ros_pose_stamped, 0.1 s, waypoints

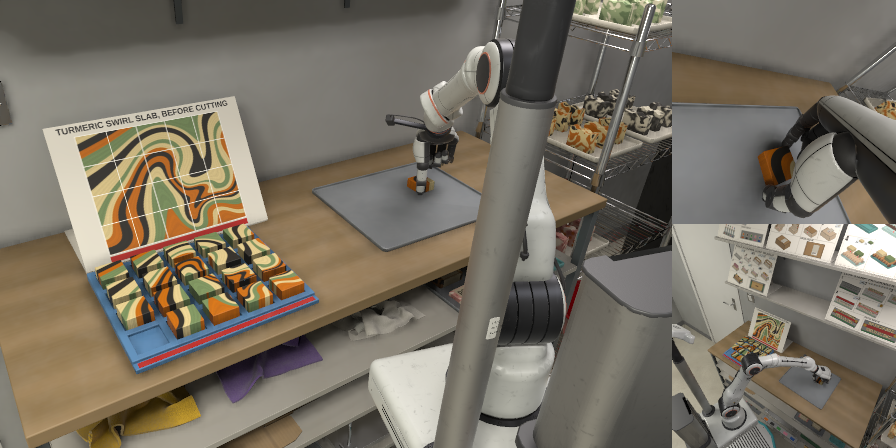R 730 -175 30, 0 1 -100, 88 -48 0, 43, tips 21 22 177, 21 110 178, 9 62 99, -14 57 89, -30 56 80. Base. Camera -507 507 724, 80 -29 -52, -32 -95 4
pose: {position: {x: 0.7296, y: -0.1755, z: 0.0303}, orientation: {x: -0.860, y: -0.510, z: -0.002, w: 0.002}}
gripper: {position: 0.0427}
thumb: {thumb_x: 0.0214, thumb_y: 0.0219, thumb_z: 0.1767}
index: {index_x: 0.0214, index_y: 0.1101, index_z: 0.1781}
middle: {middle_x: 0.0092, middle_y: 0.0618, middle_z: 0.0994}
ring: {ring_x: -0.0139, ring_y: 0.0570, ring_z: 0.0887}
little: {little_x: -0.0300, little_y: 0.0564, little_z: 0.0803}
base: {forward: 0.0000, left: 0.0000, turn_left: 0.000}

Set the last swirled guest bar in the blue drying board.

pose: {position: {x: 0.7206, y: -0.1599, z: 0.0709}, orientation: {x: -0.859, y: -0.511, z: -0.002, w: 0.000}}
gripper: {position: 0.0279}
thumb: {thumb_x: 0.0216, thumb_y: 0.0299, thumb_z: 0.1758}
index: {index_x: 0.0223, index_y: 0.1019, index_z: 0.1770}
middle: {middle_x: 0.0092, middle_y: 0.0617, middle_z: 0.0937}
ring: {ring_x: -0.0139, ring_y: 0.0580, ring_z: 0.0833}
little: {little_x: -0.0293, little_y: 0.0579, little_z: 0.0758}
base: {forward: 0.0000, left: 0.0009, turn_left: 0.000}
